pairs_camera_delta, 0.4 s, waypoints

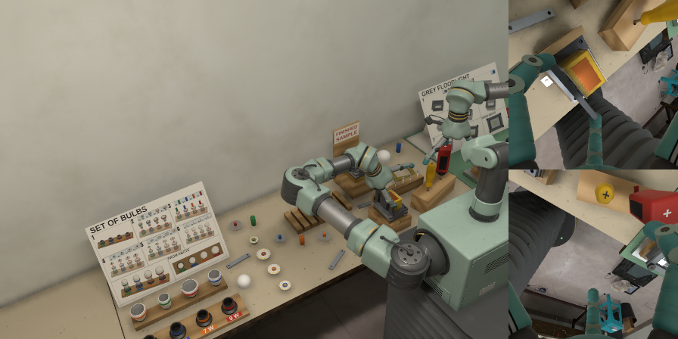R 673 -52 1634, 12 77 63, 89 -36 28, 142, tips 0 -112 126, 62 35 146, -61 35 146. L 477 73 1684, 55 48 68, 71 -70 -8, 137, tips 0 112 126, 54 -25 148, -53 -26 148. Base. Camera 1344, -12 -77 -63

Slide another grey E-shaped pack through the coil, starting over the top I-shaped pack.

R: position x=+1 y=+0 z=+0 thumb thumb_x=+0 thumb_y=+0 thumb_z=+1 index index_x=+0 index_y=+0 index_z=+0 middle middle_x=+0 middle_y=+0 middle_z=+0 | L: position x=-17 y=+17 z=+2 rotation rx=+0.0 ry=+0.0 rz=+0.0 grip=-16 index index_x=-21 index_y=+6 index_z=+0 middle middle_x=+21 middle_y=+5 middle_z=-1 | base forward=+0 left=+0 turn_left=+0.0
